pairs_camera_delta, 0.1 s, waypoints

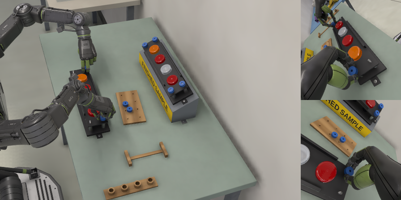R -196 70 1621, -5 71 70, 94 -21 28, 16, tips 16 31 124, 24 62 125, 6 64 124, -10 43 56, -22 42 51. L -306 -151 1841, -5 72 69, -28 -68 68, 16, tips 16 -31 124, 24 -63 126, 6 -61 125, -10 -43 55, -22 -42 51. Base. Camera 1261, 5 -72 -70

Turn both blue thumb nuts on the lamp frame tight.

R: position x=+2 y=+0 z=-1 rotation rx=-2.2 ry=+34.4 rz=+33.5 grip=-14 thumb thumb_x=+1 thumb_y=+24 thumb_z=-10 index index_x=-2 index_y=-11 index_z=-4 middle middle_x=+0 middle_y=-11 middle_z=-5 ring ring_x=+0 ring_y=+0 ring_z=+0 little little_x=+0 little_y=+0 little_z=+0 | L: position x=-1 y=+0 z=+0 rotation rx=-2.2 ry=+33.0 rz=+31.9 grip=-14 thumb thumb_x=+1 thumb_y=-24 thumb_z=-9 index index_x=-3 index_y=+16 index_z=-6 middle middle_x=+0 middle_y=+12 middle_z=-6 ring ring_x=+0 ring_y=+1 ring_z=+1 little little_x=+1 little_y=+1 little_z=+1 | base forward=+0 left=+0 turn_left=+0.0
